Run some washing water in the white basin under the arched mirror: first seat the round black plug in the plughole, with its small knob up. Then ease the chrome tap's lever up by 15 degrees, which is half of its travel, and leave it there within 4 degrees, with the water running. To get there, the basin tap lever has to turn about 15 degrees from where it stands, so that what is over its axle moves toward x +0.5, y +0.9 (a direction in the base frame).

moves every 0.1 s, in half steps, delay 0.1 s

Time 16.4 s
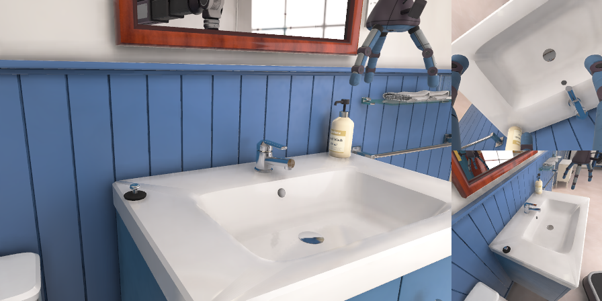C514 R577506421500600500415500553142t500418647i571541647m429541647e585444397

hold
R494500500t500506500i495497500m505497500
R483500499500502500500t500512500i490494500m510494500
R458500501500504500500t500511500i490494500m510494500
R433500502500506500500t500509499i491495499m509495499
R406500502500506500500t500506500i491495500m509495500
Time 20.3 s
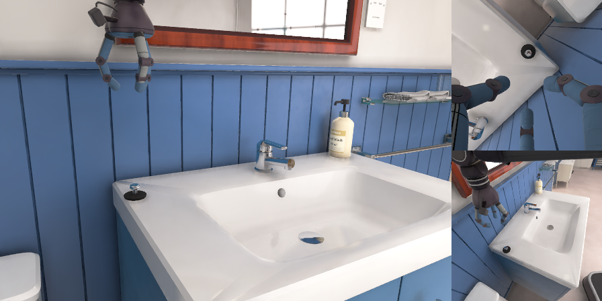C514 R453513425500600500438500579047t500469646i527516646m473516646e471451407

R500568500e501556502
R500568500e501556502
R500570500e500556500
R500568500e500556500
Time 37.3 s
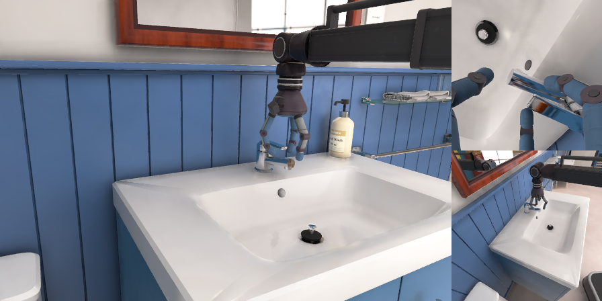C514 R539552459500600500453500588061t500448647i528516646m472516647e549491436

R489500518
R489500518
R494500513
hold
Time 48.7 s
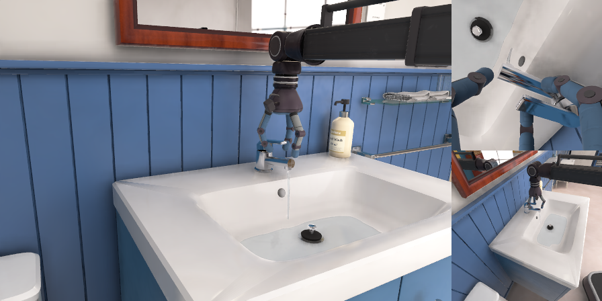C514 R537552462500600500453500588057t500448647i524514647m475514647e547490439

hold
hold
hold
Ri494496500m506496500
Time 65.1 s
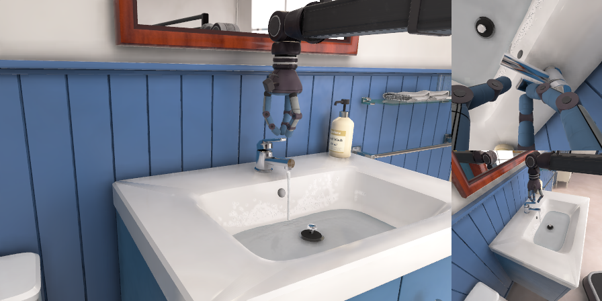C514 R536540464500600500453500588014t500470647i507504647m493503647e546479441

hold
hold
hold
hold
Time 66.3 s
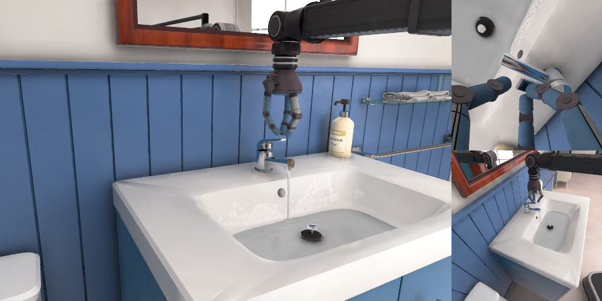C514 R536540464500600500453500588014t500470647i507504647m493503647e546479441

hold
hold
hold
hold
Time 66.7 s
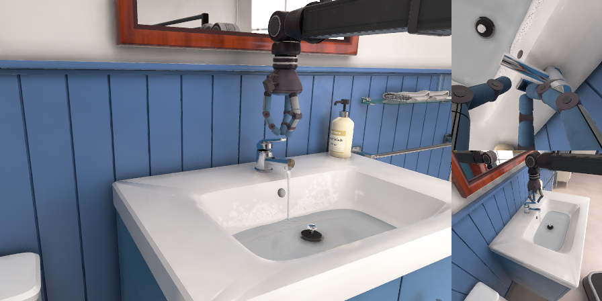C514 R536540464500600500453500588014t500470647i507504647m493503647e546479441

hold
hold
hold
hold
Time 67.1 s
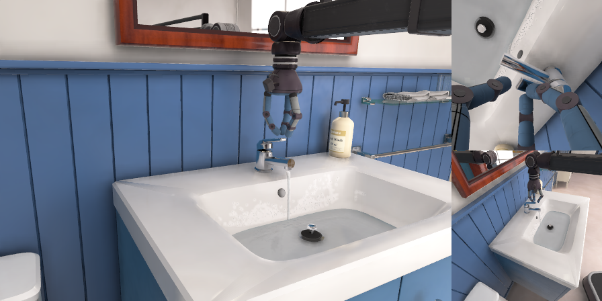C514 R536540464500600500453500588014t500470647i507504647m493503647e546479441

hold
hold
hold
hold
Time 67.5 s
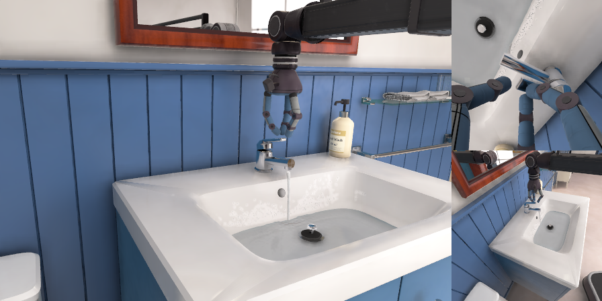C514 R536540464500600500453500588014t500470647i507504647m493503647e546479441

hold
hold
hold
hold
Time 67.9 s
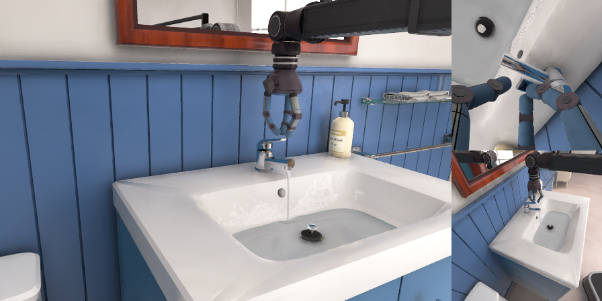C514 R536540464500600500453500588014t500470647i507504647m493503647e546479441

hold
hold
hold
hold
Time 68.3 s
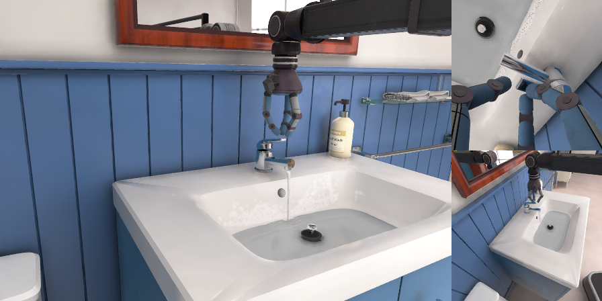C514 R536540464500600500453500588014t500470647i507504647m493503647e546479441

hold
hold
hold
hold
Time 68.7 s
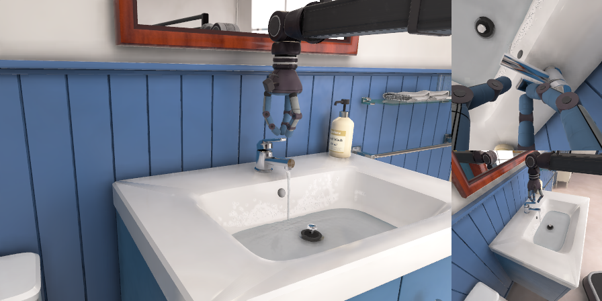C514 R536540464500600500453500588014t500470647i507504647m493503647e546479441

hold
hold
hold
hold
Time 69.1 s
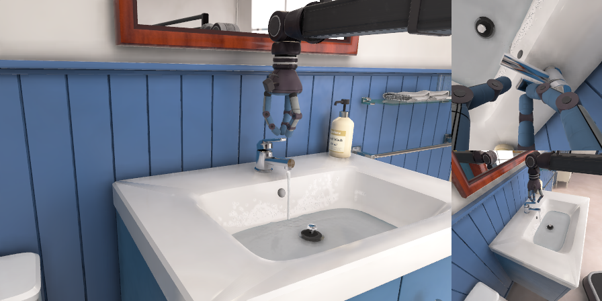C514 R536540464500600500453500588014t500470647i507504647m493503647e546479441

hold
hold
R506500492t500506500i513508499m487508499
R511500482t500501500i518511499m482511499
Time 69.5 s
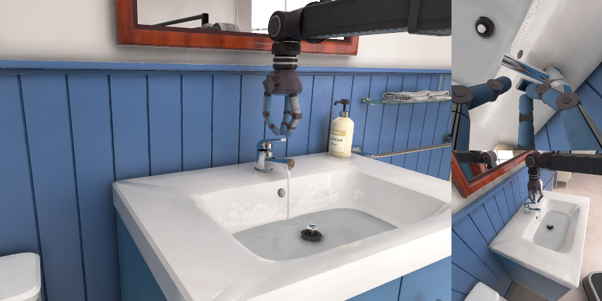C514 R536540464500600500453500588015t500471647i507504647m492504647e546479441

R519498464t500493500i521513500m479513500
R529498448t500486500i519511500m481511500
R538500430t500483500i518510500m483510500
R544500418t500483500i517510500m484510500
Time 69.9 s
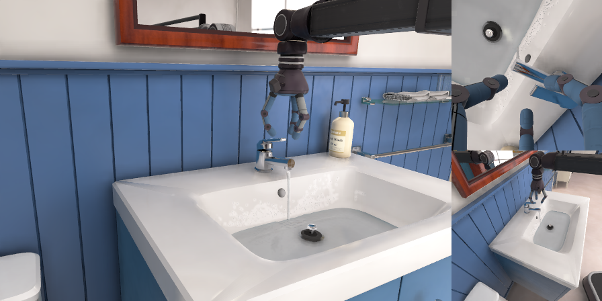C514 R538540459500600500453500588050t500466647i528516647m472516647e549479436

R548500412t500483500i516510500m484510500
R548500412t500483500i516509500m484510500
R545500420t500482500i516509500m484509500
R537500428t500485500i516509500m484509500
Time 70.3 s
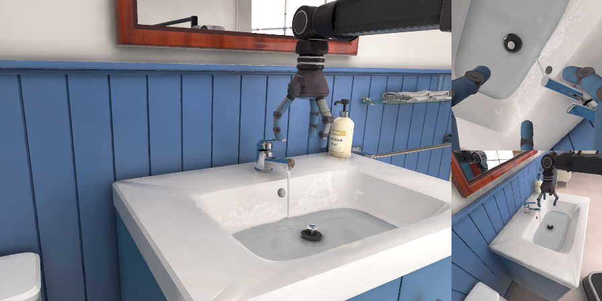C514 R547540442500600500453500588101t500441647i550529647m450529647e556479421

R528500446t500488499i512507499m488506499
R519498464
hold
R504500494m499501500
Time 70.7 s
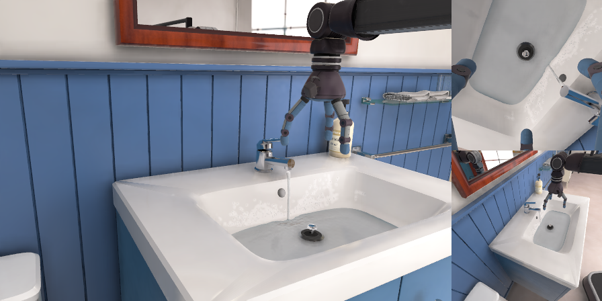C514 R552540433500600500453500588132t500426646i564537646m436537646e562479411

Rt500499500
hold
hold
hold
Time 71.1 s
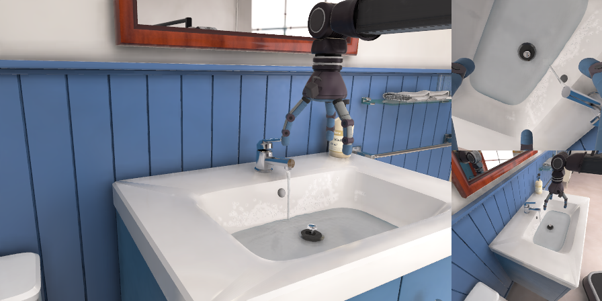C514 R552540433500600500453500588134t500425646i565537646m435537646e562479410

hold
hold
hold
hold
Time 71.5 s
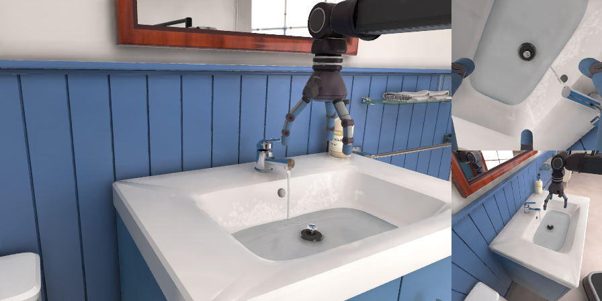C514 R552540433500600500453500588134t500425646i565537646m435537647e562479410

hold
hold
hold
hold
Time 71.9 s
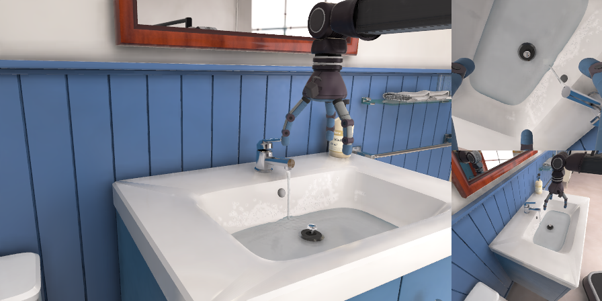C514 R552540433500600500453500588134t500425646i565537646m435537647e562479410

hold
hold
hold
hold
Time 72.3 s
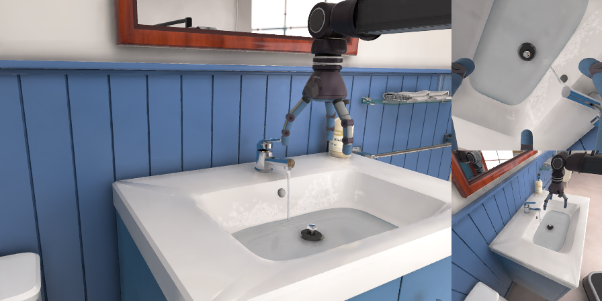C514 R552540433500600500453500588134t500425646i565537646m435537647e562479410

hold
hold
hold
hold
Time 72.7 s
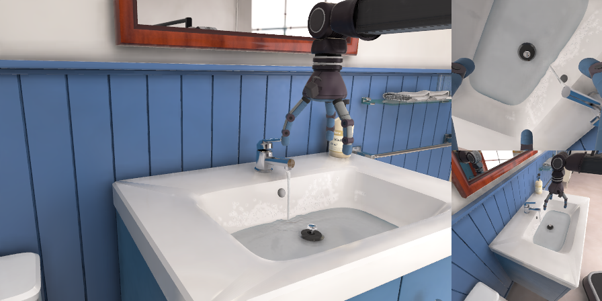C514 R552540433500600500453500588134t500425646i565537646m435537647e562479410

hold
hold
hold
hold
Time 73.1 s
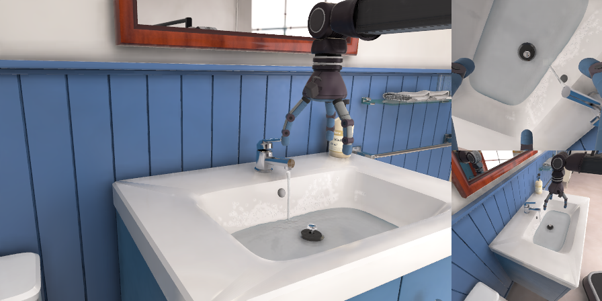C514 R552540433500600500453500588134t500425646i565537646m435537647e562479410

hold
hold
hold
hold
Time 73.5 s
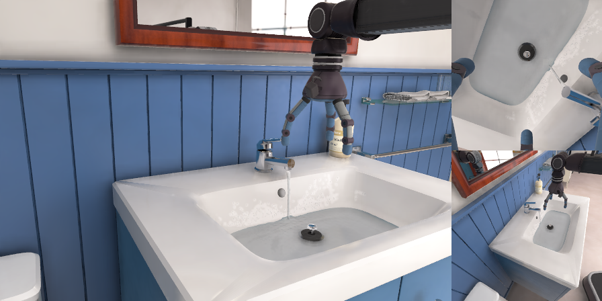C514 R552540433500600500453500588134t500425646i565537646m435537647e562479410

done
